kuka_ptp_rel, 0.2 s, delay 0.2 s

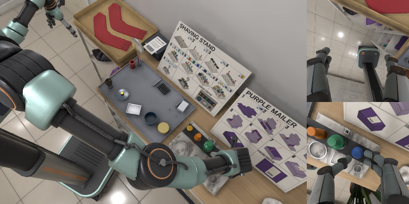R joints -18 65 46 98 -51 23, 276 -750 139, 23 0 -97, 21 -98 5, 28, tips 0 -23 146, 12 22 147, -12 22 147. L joints 14 -1 92 -1 -106 90, 491 230 189, 0 0 -100, 0 -100 0, 126, tips 0 75 145, 12 -74 147, -12 -74 147. Torso joints 918. Base. Camera 6 -569 1032, 36 20 -91, 47 -88 0

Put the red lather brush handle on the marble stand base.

R: PTP_REL {A1 -0.99, A2 1.62, A3 8.82, A4 -6.43, A5 -0.54, A6 5.70}
R: GRIP(42.7)
